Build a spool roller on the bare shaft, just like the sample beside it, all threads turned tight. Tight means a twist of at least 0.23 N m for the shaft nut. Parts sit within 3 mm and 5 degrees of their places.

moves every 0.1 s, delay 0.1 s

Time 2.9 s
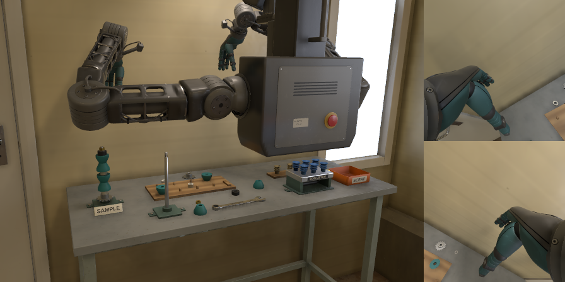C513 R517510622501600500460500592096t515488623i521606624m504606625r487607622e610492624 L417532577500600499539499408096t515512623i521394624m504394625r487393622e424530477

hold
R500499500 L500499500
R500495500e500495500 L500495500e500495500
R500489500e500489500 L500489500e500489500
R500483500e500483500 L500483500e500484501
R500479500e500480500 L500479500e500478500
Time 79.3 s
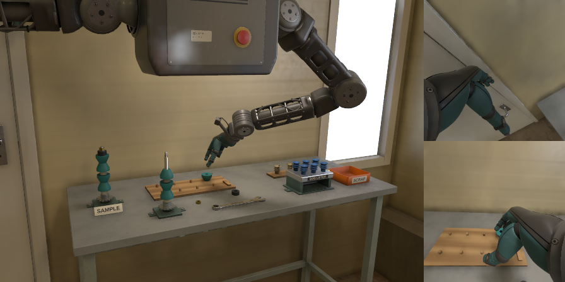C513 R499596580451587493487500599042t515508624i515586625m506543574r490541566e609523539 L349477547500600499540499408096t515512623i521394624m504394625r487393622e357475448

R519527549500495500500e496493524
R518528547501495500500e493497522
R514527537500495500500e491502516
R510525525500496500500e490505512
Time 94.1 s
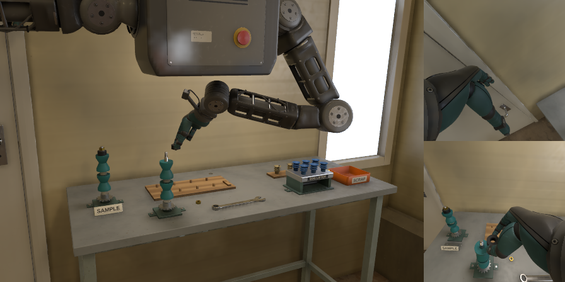C513 R473567529450587493485500599014t515527624i515566626m507545564r490543556e590542518 L349477547500600499540499408096t515512623i521394624m504394625r487393622e357475447

R478506498
R484508498
R492510499
R497512500
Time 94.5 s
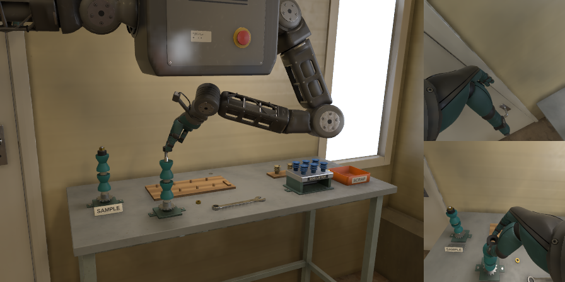C513 R466569528450587492485500599014t515527624i515566626m507545564r490543556e584545516 L349477547500600499540499408096t515512623i521394624m504394625r487393622e357475447

R500514501e501499504
R501514500e501499505
R500513500
R500511500
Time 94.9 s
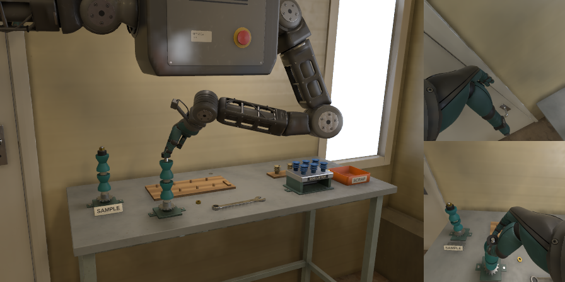C513 R465574528450587493485500599014t515527624i515566626m507545564r490543556e584545517 L349477547500600499540499408096t515512623i521394624m504394625r487393622e357475447

R500507500
hold
Rt501510498i502490498
Rt501512497i502488497m500500499
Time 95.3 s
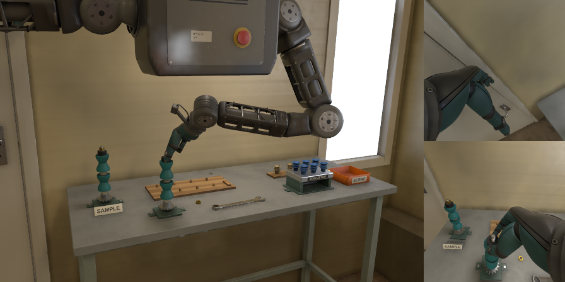C513 R465577528450586493485500599014t515527624i515566626m507545564r490543556e584545517 L349477547500600499540499408096t515512623i521394624m504394625r487393622e357475447

Rt501513497
Rt500508499i500495499m499500500
Rt500494502i499512502m500499503r500500501
Rt500477502i499526501m500499506r500499504
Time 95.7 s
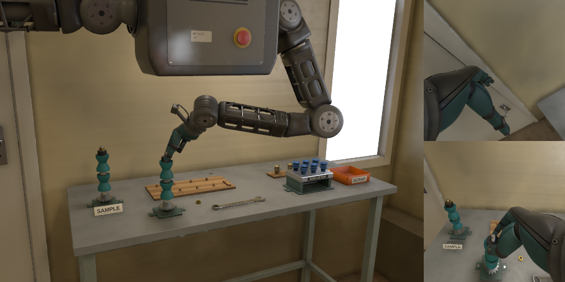C513 R465577528450586493485500599014t515527624i515566626m506545563r490543556e584545517 L349477547500600499540499408096t515512623i521394624m504394625r487393622e357475447

Rt499465499i499537498m500499509r500497507
Rt500469497i501528496r500498508
Rt500481497i501515497m500500505
Rt500492498i501505499r500500503
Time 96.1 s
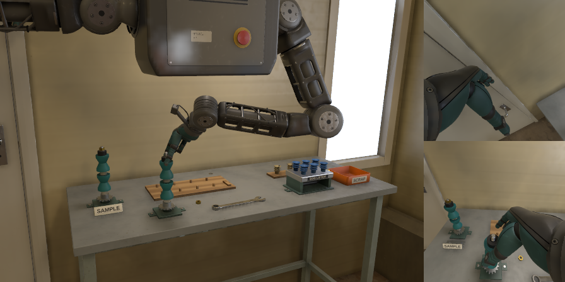C513 R465577528450586492485500599061t515496625i514600625m506543572r490540563e584545517 L349477547500600499540499408096t515512623i521394624m504394625r487393622e357475447

hold
Rt500499500m500500501
R502500501500500499500t500506501i500495501
R511498508500501498500t500512501i500488501
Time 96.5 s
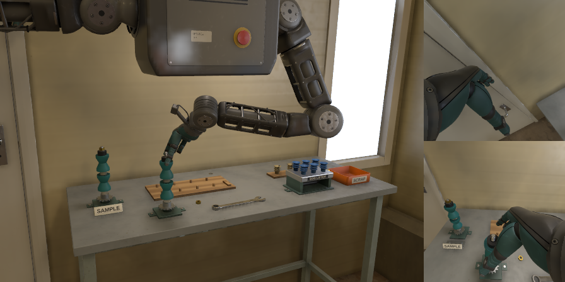C513 R465577528450586492485500599071t515488623i515604624m506543574r490540566e584545517 L349477547500600499540499408096t515512623i521394624m504394625r487393622e357475447

R521497518500502496500t500514501i500488501
R529500531500503494500i500492499
R529505541500503493500t500505499i500492490e519488524
R527509548501504493500t500501497i500490484e516489528
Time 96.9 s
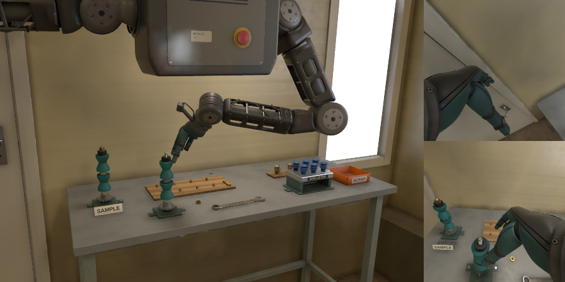C513 R473577535455589493487501599049t515503626i515591626m506543574r490540566e589542520 L349477547501600499540499408096t515512623i521394624m504394625r487393622e357475447

R525511551501504493500t501505494i501489484
R523513551500504492500t501511486i501490490
R521514551500504492500t500511484i501491496
R519516552500504493500t500510487i500497499
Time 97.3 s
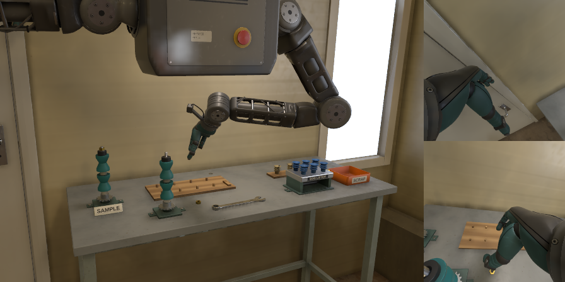C513 R483582555464593496492502600036t516509619i516577609m506543574r490540566e595538530 L349477547500600499540499408096t515512623i521394624m504394625r487393622e357475447

R519517551501503493500t500509494i500497500e503492524
R519517551501503493500t499500500i501497499m500500499e501493524
R518517551500504492500t500502500i500498500m500501500e498495521
R517519551500504492500t501503499e495497519
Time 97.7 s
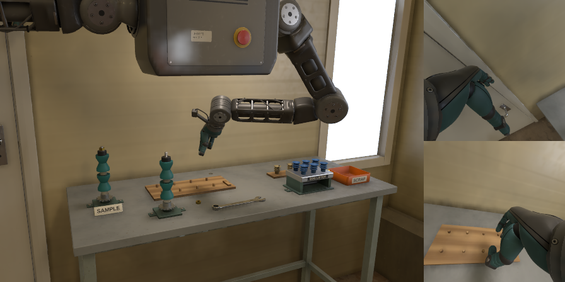C513 R492588576473596498497502600022t516520607i517571608m506543574r490540566e597535540 L349477547500600499540499408096t515512623i521394624m504394625r487393622e357475447

R516519551500504493500t501501498i500499500
R516520551501504493500t501504498i501495498m500500498r500500499
R516520550501504493500t500501500i500498500m500499500r500501500
R515521550500503492500t500505499i500497499m500499498r500500498
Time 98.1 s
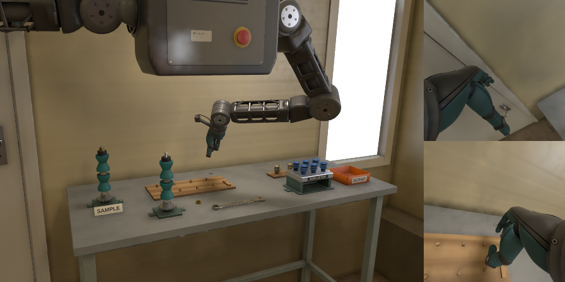C513 R500598599484599499504501600019t517522606i517568606m506544573r490540565e593535548 L349477547500600499540499408096t515512623i521394624m504394625r487393622e357475448

R514522551500503493500t500500501i499503501m500500501r500500501
R514524550501504493500
R513526546501504493500e479504518
R511525537500503494500
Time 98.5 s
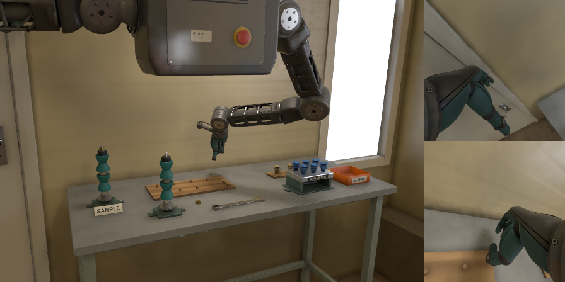C513 R505606617493600499508501600018t517524606i517569607m506544574r490540566e587536553 L349477547500600499540499408096t515512623i521394624m504394625r487393622e357475448

R507521527500502495500
R504513513
R501505504
hold
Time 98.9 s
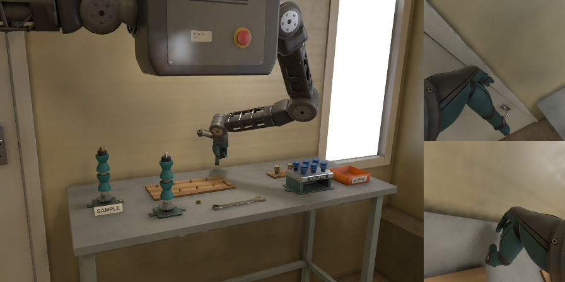C513 R509614629500600499511501599019t517523607i517570607m506544574r490540566e580537558 L349477547500600499540499408096t515512623i521394624m504394625r487393622e357475447

hold
R497503500500495500500
R495507501500490500500
R493511502500484500500
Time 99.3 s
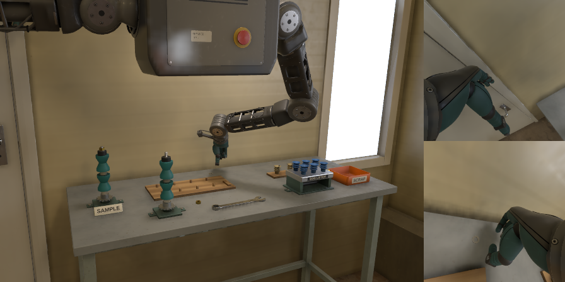C513 R508615629500600500509500600019t517523607i517570607m506544574r490540566e580537558 L349477547500600499540499408096t515512623i521394624m504394625r487393622e357475447

R492512502500481500500
R490513502501480500500
R490513502500480500500
R491513501500481500500
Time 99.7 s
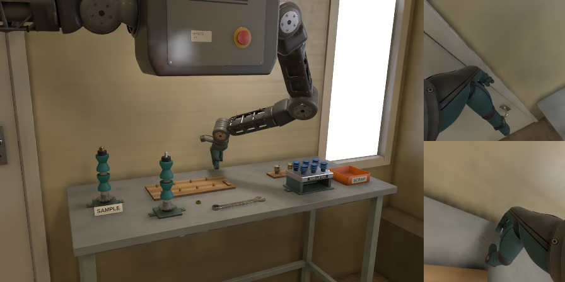C513 R505620630501600500485500599019t517523607i517570607m506544574r490540566e581536560 L349477547500600499540499408096t515512623i521394624m504394625r487393622e357475447

R493513502500483500500
R495514501500488501500
R497513500500494501500
R498509499
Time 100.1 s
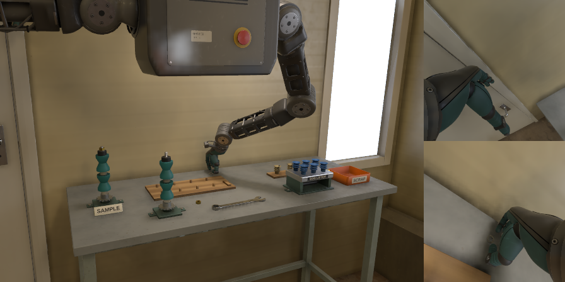C513 R502625631500600500462500592019t517523607i517570607m506544574r490540566e579535563 L349477547500600499540499408096t515512623i521394624m504394625r487393622e357475447

hold
hold
Ri500501501
Rt501505500i500496501
hold
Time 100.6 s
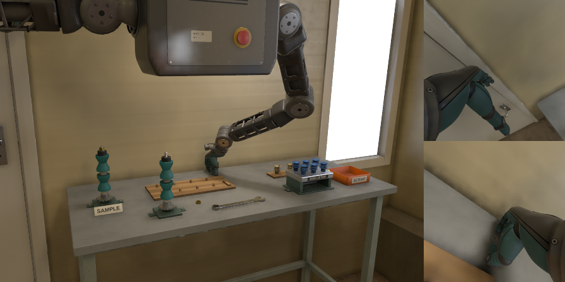C513 R502627630500600500460499592018t517524606i517569607m506544574r490540566e578535563 L349477547500600499540499408096t515512623i521394624m504394625r487393622e357475447

Ri501495500
Ri500495500
Rt500502500i500495500
hold
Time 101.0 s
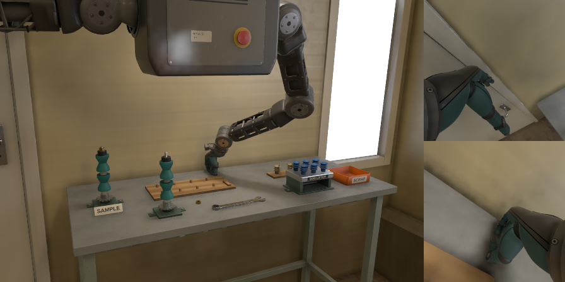C513 R501627630500600501460499592011t517528606i518564607m506544574r490540566e578535563 L349477547500600499540499408096t515512623i521394624m504394625r487393622e357475447

Rt500503500i500496500
Rt500503500i500496500
Rt500503500i500496500
Rt500499500i500499500
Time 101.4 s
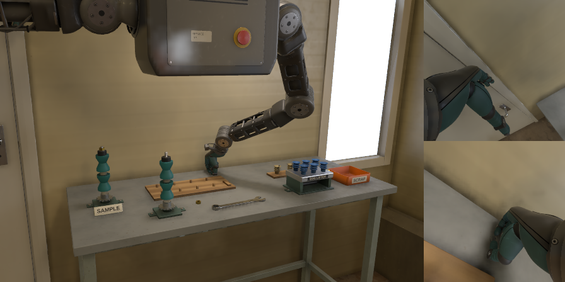C513 R501627631500600501460499592007t517531606i518560608m506544574r490540566e578535563 L349477547500600499540499408096t515512623i521394624m504394625r487393622e357475447

Rt501502499i501498499m500500499r500500498
Rt501503498i501497498m500500497r500500497
Rt501504499i501496499
Rm500500497r500500497
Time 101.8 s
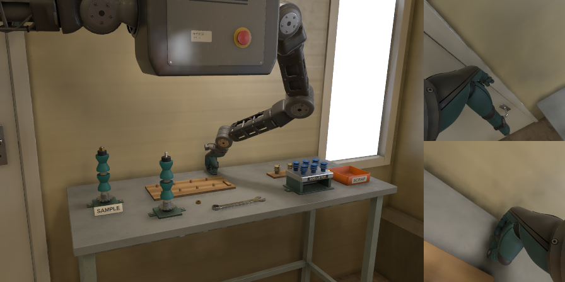C513 R502627630500600501461499592006t518531606i519560607m506544572r490540564e578535563 L349477547500600499540499408096t515512623i521394624m504394625r487393622e357475447

Rm500500497r500500497
Rt500503498m500500497
Rm500500497r500500497
hold
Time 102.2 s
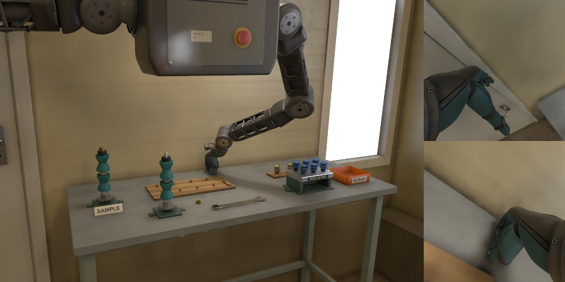C513 R502627631500600501461499592006t518531607i519560608m506544569r490540561e578535563 L349477547500600499540499408096t515512623i521394624m504394625r487393622e357475447

R500498499m500500497r500501498
R500492497
R498483491500499500500e512492502
R495475482500498500500i500495497m500501499r500501499
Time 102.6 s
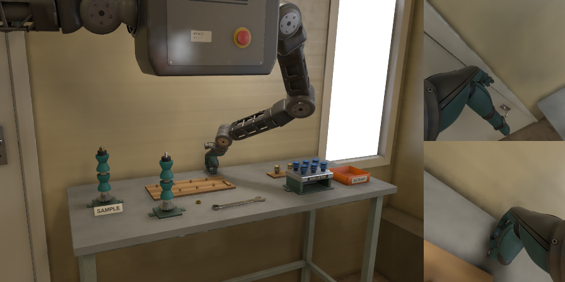C513 R501625630500600500461499592006t518532606i519561609m506544565r490541559e579535563 L349477547500600499540499408096t515512623i521394624m504394625r487393622e357475447

R491471469500497500500
R488471459499496500500
R487473454499496500500
R487474454500496499500
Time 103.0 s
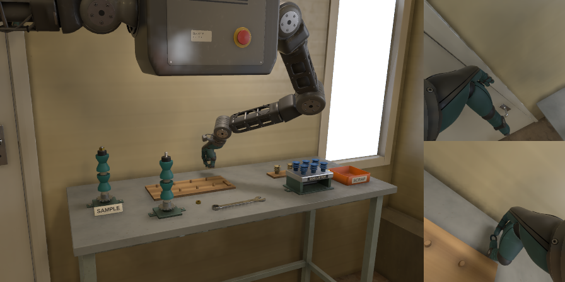C513 R498614616500600500456500590006t518532607i518561608m506545565r490542558e587532561 L349477547501600499540499408096t515512623i521394624m504394625r487393622e357475448

R486475452500497500500
R485476451500497500500e507500491
R485477451500496500500e504502492
R485478451500496500500e502504492
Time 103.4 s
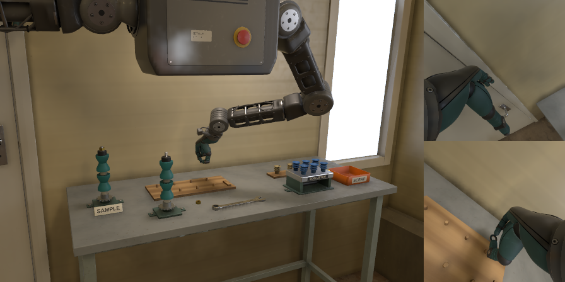C513 R492603597500600501452499588006t518532607i518561608m506545565r490542558e591532557 L349477547501600499540499408096t515512623i521394624m504394625r487393622e357475448

R485478451499496500500
R485478451499496500500
R484478451500496500500
R485479450500497500500
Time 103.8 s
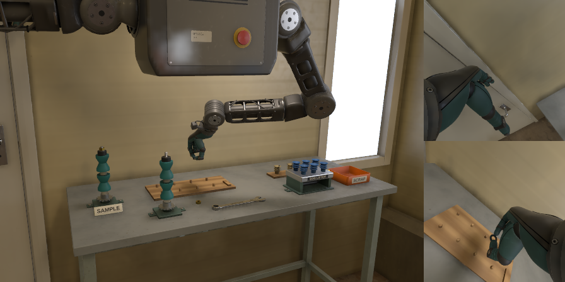C513 R486594577500600500447499585006t518532607i518561608m506545565r490542558e591534553 L349477547500600499540499408096t515512623i521394624m504394625r487393622e357475447

R484479451500497500500
R484479452499496499500
R483479451499496499500e481515486
R483479451500496500500t499502499e479515485
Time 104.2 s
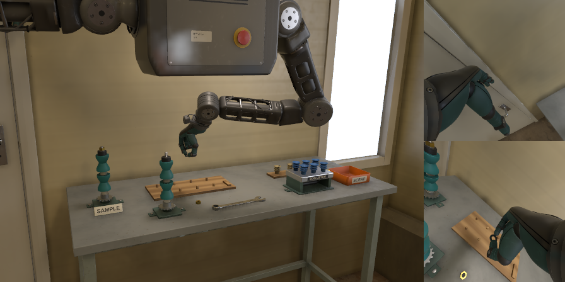C513 R480585557500600500443500582006t518532607i518561608m506545565r490542558e587539546 L349477547500600499540499408096t515512623i521394624m504394625r487393622e357475447

R482478452500497500500e476516482
R482479454500497500500e473517480
R482480462500497500500
R485485472500497500500
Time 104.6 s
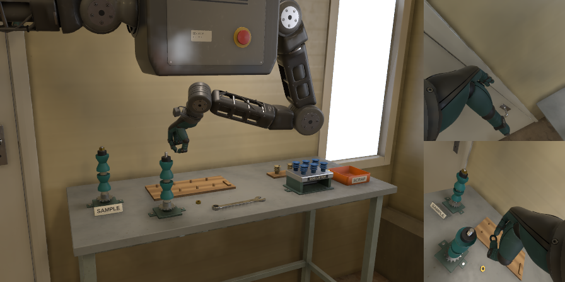C513 R472576538500600501439499580006t517531607i518560608m506545565r490542558e577546539 L349477547500600499540499408096t515512623i521394624m504394625r487393622e357475448

R491491485t500501498i501496498m500499501r500500501
Rm500499502
Rr500500502
Rt499501499m500500502
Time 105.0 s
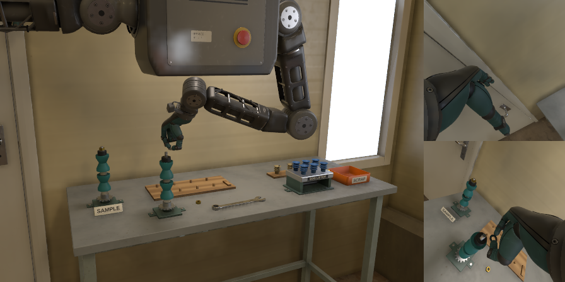C513 R469573532500600501438499578006t518531606i518560608m506544566r490542559e571549535 L349477547500600499540499408096t515512623i521394624m504394625r487393622e357475447

R499500499
R495499495
R492499491
R490501491
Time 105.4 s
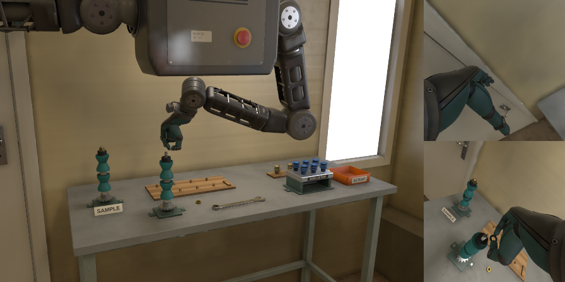C513 R468573531500600501438500578006t517531607i518560608m506544567r490542560e570549535 L349477547500600499540499408096t515512623i521394624m504394625r487393622e357475447

R492503493
R496502496
hold
hold
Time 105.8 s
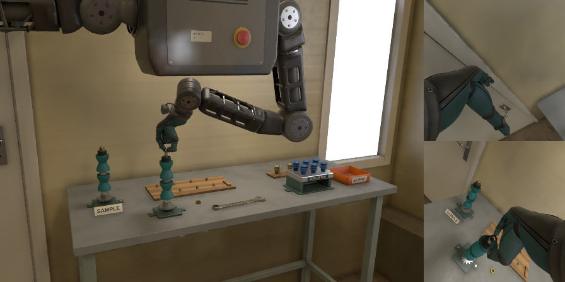C513 R465573529500600501438500578006t517531607i518560608m506544567r490542560e566550533 L349477547500600499540499408096t515512623i521394624m504394625r487393622e357475447

hold
R500503500
R500506500
R500508500
R500508500
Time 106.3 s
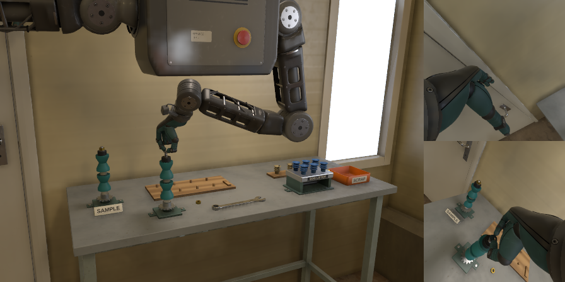C513 R466574529500600501438499578006t517531607i518560608m506544567r490542560e567550533 L349477547500600499540499408096t515512623i521394624m504394625r487393622e357475447

R500508499
R500507499
hold
hold
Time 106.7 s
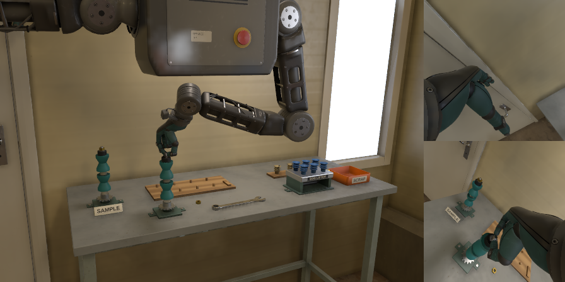C513 R465577529500600501438500578006t516531607i518560607m506544567r490542560e568550533 L349477547500600499540499408096t515512623i521394624m504394625r487393622e357475447

hold
Rt500501500i500499500
Rt501500500i500499500
Rt500497500i500502500
Rt500495501i500504500
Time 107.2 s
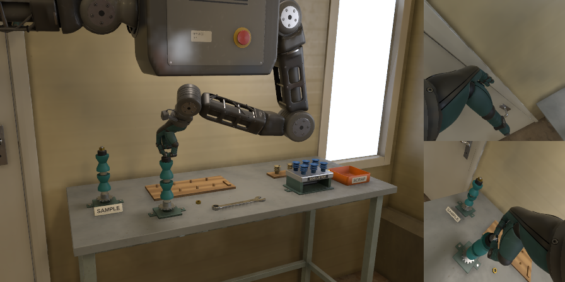C513 R465578529500600500438500578006t517531607i518560608m506544567r490542560e568550533 L349477547500600499540499408096t515512623i521394624m504394625r487393622e357475447

Rt499490501i499512499m500500502r500499502
Rt500493501m500499504r500499504
R500500501t500496499i499507500m500499505r500499505
Rm500500504
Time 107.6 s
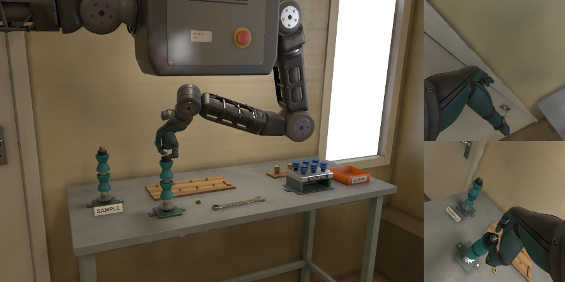C513 R465578529500600500438500578020t516522608i517571607m506543570r490541563e568550533 L349477547500600499540499408096t515512623i521394624m504394625r487393622e357475447

Rm500500503
R500499500r500499501
R503496503500498500500
R509490509499495500500e510495514
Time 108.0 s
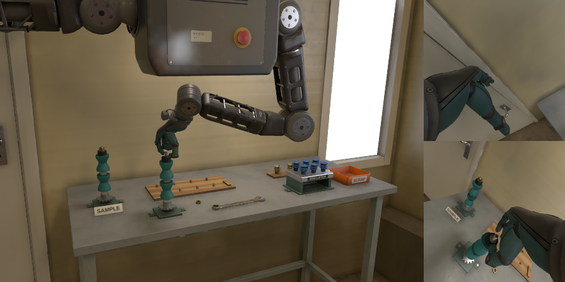C513 R466578529500600500438500578021t517522606i517572608m506543574r490540565e568550533 L349477547500600499540499408096t515512623i521394624m504394625r487393622e357475447

R518496518499493500500e524488523
R527513526500490500500
R532530529500489499500
R532538530500488500500
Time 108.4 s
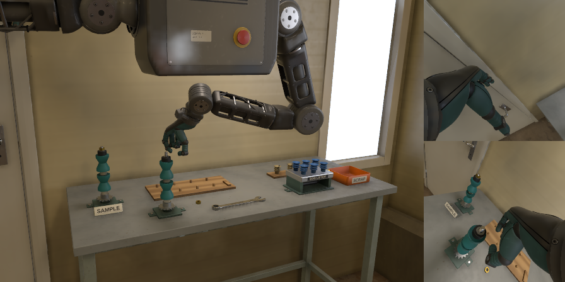C513 R474580536500600500429500570021t517522606i517572608m506543574r490540566e577546540 L349477547500600499540499408096t515512623i521394624m504394625r487393622e357475448

R529541528500488500500
R528543526500488500500
R526545524500488500500e523475518
R525546523500488500500e517479516
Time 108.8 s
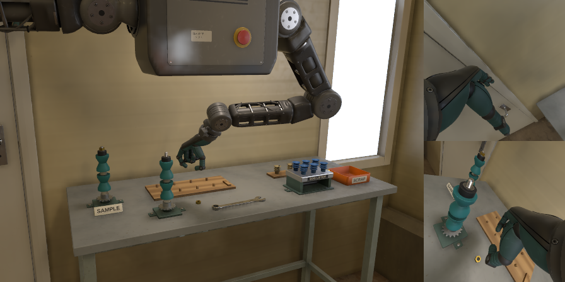C513 R487599549501600500417500556021t517522606i517572608m506543574r490540566e595531551 L349477547501600499540499408096t515512623i521394624m504394625r487393622e357475448

R520543519499489500500e510486511
R515537513499491500500e503493506
R508525507500494501500e500498504
R503512503
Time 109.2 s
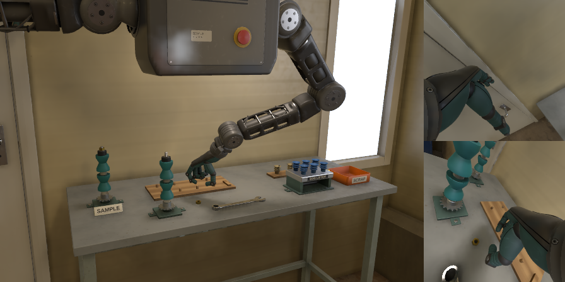C513 R493613554501600500411501545021t517522606i517572608m506543574r490540566e598528554 L349477547500600499540499408096t515512623i521394624m504394625r487393622e357475448

R500503501500500500500
hold
R500500500
R499502498500497500500t500502500i500498500
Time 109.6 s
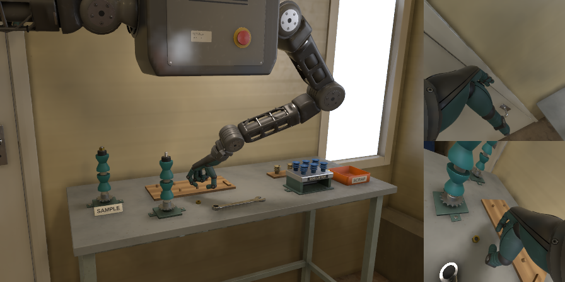C513 R493615555500600500411500545021t517522606i517572608m506543574r490540566e598528555 L349477547500600499540499408096t515512623i521394624m504394625r487393622e357475447

R497507495500493500500t500504499i500496499m500500497r500501498
R495512492500488500500t500501500i500499500m500501500r500501500
R493515489500484500500t500503499i500497499m500500498r500500499
R493517488500483500500t500499500i500499500m500500502r500500501
